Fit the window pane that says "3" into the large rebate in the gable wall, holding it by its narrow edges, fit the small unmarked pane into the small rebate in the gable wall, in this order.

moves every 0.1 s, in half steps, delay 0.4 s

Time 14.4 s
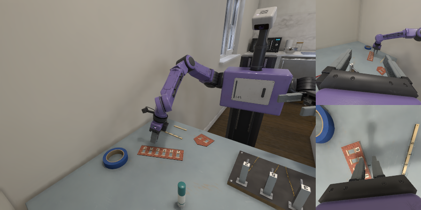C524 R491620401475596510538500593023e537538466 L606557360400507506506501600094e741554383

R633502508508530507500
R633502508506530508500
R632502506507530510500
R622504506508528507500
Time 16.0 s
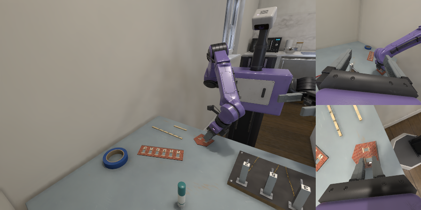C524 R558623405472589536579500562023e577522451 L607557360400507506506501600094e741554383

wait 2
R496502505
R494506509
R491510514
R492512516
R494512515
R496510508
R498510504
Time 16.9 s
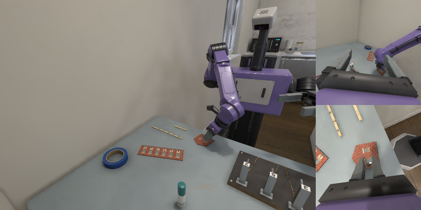C524 R557623406472589536579500562023e576522452 L607557360400507506506501600094e741554383

hold
R498504501
hold
hold
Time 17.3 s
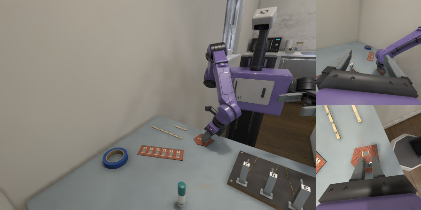C524 R556625408472589535579500562023e575522452 L606557360400507506506501600094e741554383

hold
R500500500500500500505
hold
hold
hold
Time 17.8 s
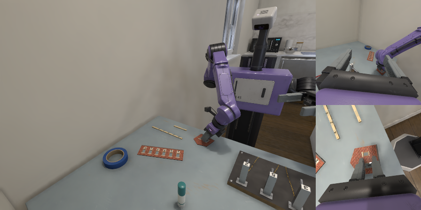C524 R556626408472589536579500562023e575522452 L606557360400507506506501600094e741554383

hold
R500500497
R499500496
R496500495
hold
R496500498
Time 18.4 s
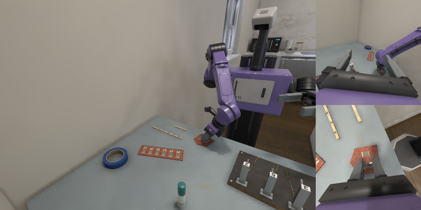C524 R556626408472589536579500562028e575522452 L606557360400507506506501600094e741554383

hold
hold
hold
R500498503
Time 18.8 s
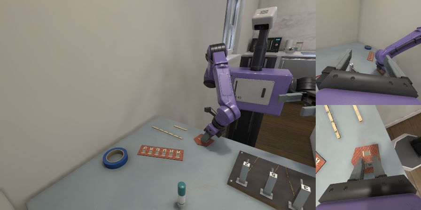C524 R555627407472589536579500562028e575523451 L606557360400507506506501600094e741554383

R498496507
R493494510e487494510
R485494514e483494510
R476498505e484500505
R474502495
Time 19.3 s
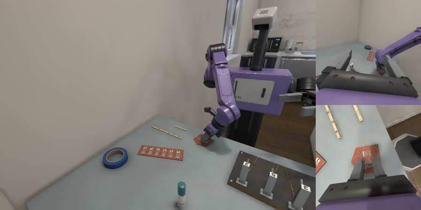C524 R555626408472589536579500562028e575523451 L606557360400507506506501600094e741554383

R482506489
R493504490
R501502492
R506500491
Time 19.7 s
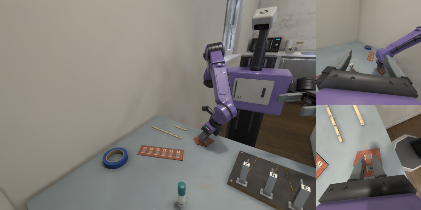C524 R552626409472589536579500562028e573522453 L606557360400507506506501600094e741554383

hold
hold
hold
hold
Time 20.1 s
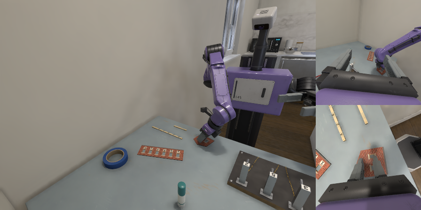C524 R551626407472589536579500562028e572523452 L606557360400507506506501600094e741554383

R500492500
R501484502500502500500
R503474508499512498500
R505468516497524500500
R505472526494538499500
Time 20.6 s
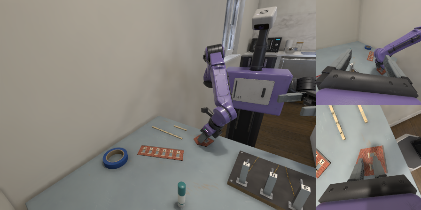C524 R551626407472589536579500562028e572524451 L606557360400507506506501600094e741554383

R506480535493548500503
R507492540490558500500
R508502541490562500505
R510506540490564500500
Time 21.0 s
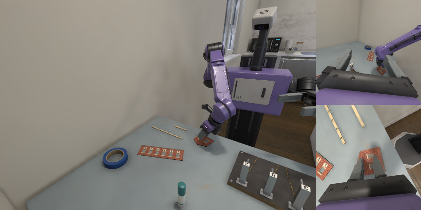C524 R552622408475590537583500556028e572521453 L607557360400507506506501600094e741554383

R511506542490562500500
R508504541490562500500
R508506541490562500503
R509506538490564500500
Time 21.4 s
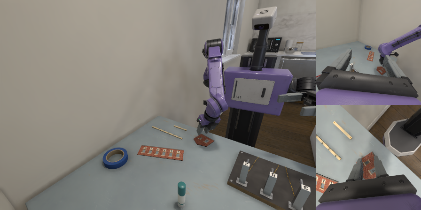C524 R553621415489592538598503520033e573517458 L607557360400507506506501600094e741554383

R509506538490562500500
R508504534492558499500
R507504532492550499500
R504504525494542499500
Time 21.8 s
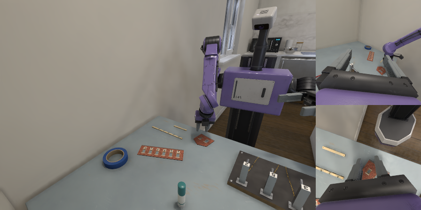C524 R555622423503594533598504480036e572514463 L607557360400507506506501600094e741554383

R504504519494532499500
R502502513497524500500
R502500509497514500500
R501500504498508501500
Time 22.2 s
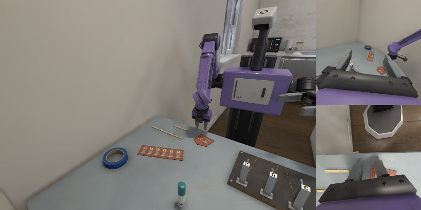C524 R556623429514596524585501447036e572510469 L606557360400507506506501600094e741554383

hold
hold
hold
hold
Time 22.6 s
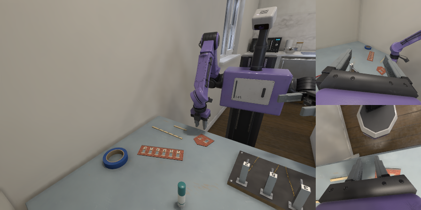C524 R557623431517597520576500435036e572509472 L606557360400507506506501600094e741554383

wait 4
R501504502500500500497
R500510503
R500518503502498499497
R498520501
R499518498500500500497
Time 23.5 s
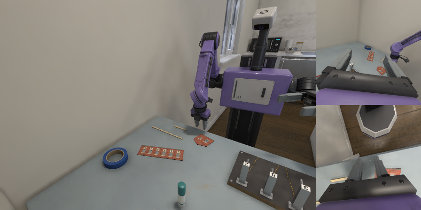C524 R557623431517597519576500435036e572508472 L606557360400507506506501600094e741554383

R500516500
R500510500498500501497
R500508500
R500504500
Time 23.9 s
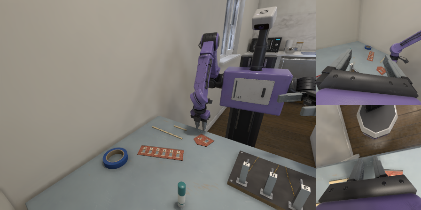C524 R557626432517596520576500435030e571510471 L606557360400507506506501600094e741554383

hold
hold
R500500500502500499497
hold
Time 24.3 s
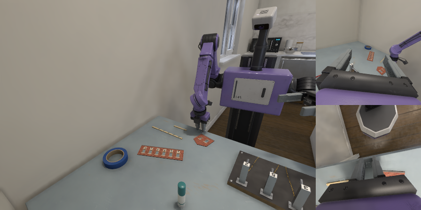C524 R557628432517597519576500435024e571510469 L607557360400507506506501600094e741554383

R500502500500500500497
hold
R500502500500500500497
hold
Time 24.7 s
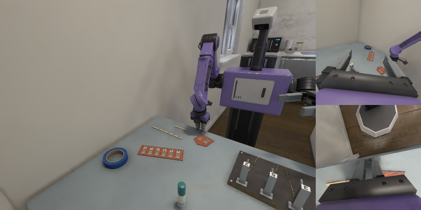C524 R557628432517597519576500435021e571510469 L607557360400507506506501600094e741554383

R500502500500500500497
hold
hold
R498494501500500500496
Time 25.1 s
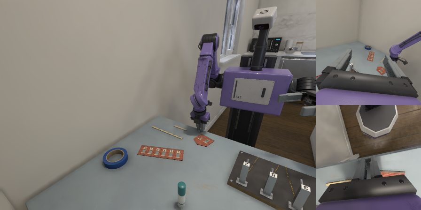C524 R557628432517597519576500435016e570510469 L607557360400507506506501600094e741554383

R500486500500498500508
R498468497500490500500
R498458491500480500500
R495464484502466499500
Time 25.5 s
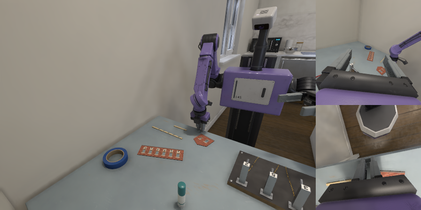C524 R557628432517597519576500435015e571510469 L607557360400507506506501600094e741554383

R493480478502452499500
R491494474500442500500
R490500473500438500500
R491500472500438500500
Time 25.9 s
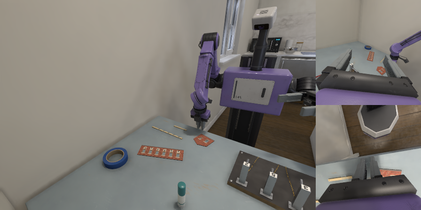C524 R557624431515597520580500439015e572509472 L606557360400507506506501600094e741554383

R490500470500438500500
R490502470498436501500
R490502470498436501500
R490502470498436501500
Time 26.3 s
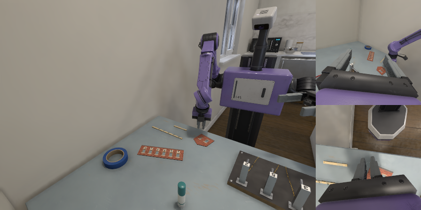C524 R555621427508597525595500469016e571510470 L606557360400507506506501600094e741554383

R490502470500438500500
R491502472500442500500
R491502474500450500500
R493506478500458500500
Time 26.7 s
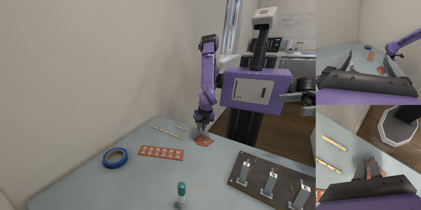C524 R553621421498597526600500510015e569512468 L606557360400507506506501600094e741554383

R494510479498466501500e484510495
R496510485498476501500e486510495
R498508491500486500500e490506497
R498504497500492500500e498502497
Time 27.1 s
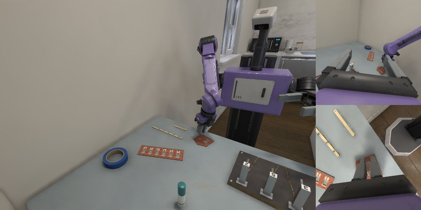C524 R552622416489597524591500542015e567514466 L606557360400507506506501600094e741554383

hold
R500500500
hold
hold
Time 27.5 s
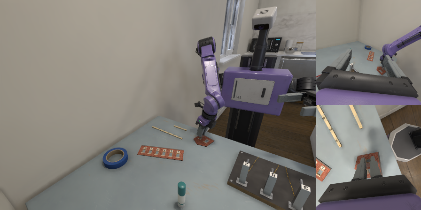C524 R551623413484597521580500560015e565515465 L606557360400507506506501600094e741554383

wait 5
R498506504
R494512509
R493516510
R494516509
R496514505
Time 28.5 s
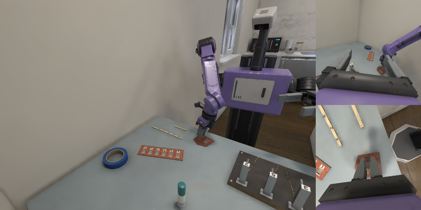C524 R551623413484597520579500561015e565515465 L606557360400507506506501600094e741554383

R500510503
hold
hold
hold
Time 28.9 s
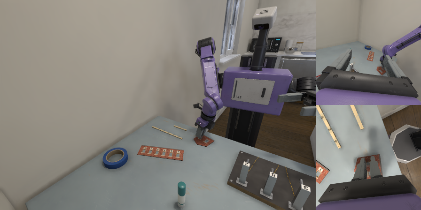C524 R550626414484597520579500561015e564516464 L606557360400507506506501600094e741554383

R500500500500502500510
R500500500500502500505
hold
R497500500
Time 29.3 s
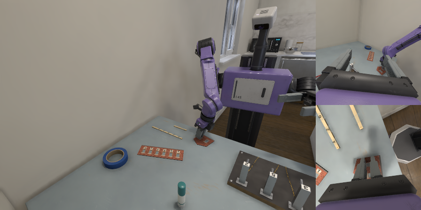C524 R550627415484597520579500561015e564516464 L606557360400507506506501600094e741554383

R496500501
R494500499
hold
R496498498
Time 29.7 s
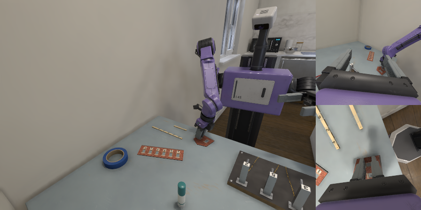C524 R550627415484597521580500561020e564516464 L606557360400507506506501600094e741554383

R496498498
hold
R499500498
hold
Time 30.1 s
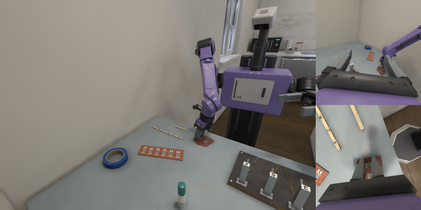C524 R549627414484597521580500561020e564516464 L606557360400507506506501600094e741554383

hold
hold
R500498503
R498496507
R493496510
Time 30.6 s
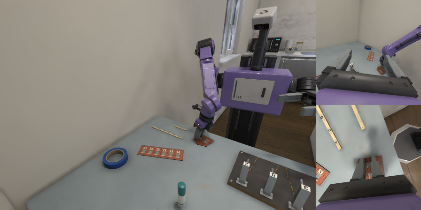C524 R548627414484597521580500561020e564517464 L606557360400507506506501600094e741554383

R488496511
R484500505
R480504497
R485504494
R494504492
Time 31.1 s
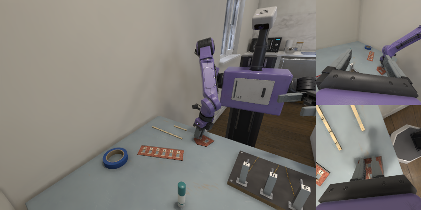C524 R548627415484597521580500561020e564516464 L607557360400507506506501600094e741554383

R504502492
R508500491
hold
R502500496
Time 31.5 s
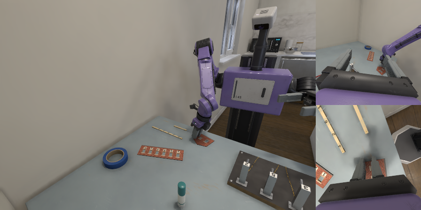C524 R545627415484597521580500561020e562517465 L606557360400507506506501600094e741554383

hold
hold
hold
R500492500
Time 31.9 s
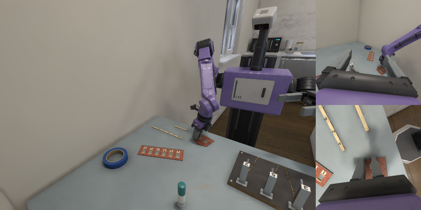C524 R546627414484597521580500561020e562517463 L607557360400507506506501600094e741554383

R500484500
R508470497
R516458491500500500539
R525444484
R530436480
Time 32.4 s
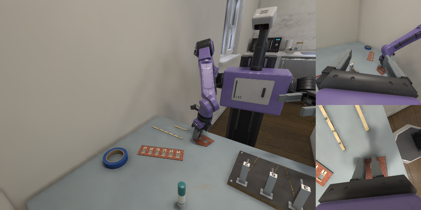C524 R546626413484597521580500561020e563517463 L606557360400507506506501600094e741554383

R528438481
R524448485
R517464490
R510476493
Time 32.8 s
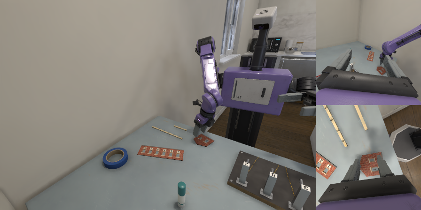C524 R549618411484597520580500561060e565515466 L606557360400507506506501600094e741554383

R505488496
hold
hold
R500500500
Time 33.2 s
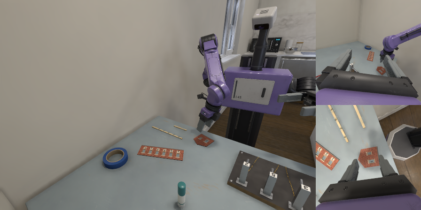C524 R553609409484597520580500561059e568512468 L607557360400507506506501600094e741554383

hold
hold
hold
hold
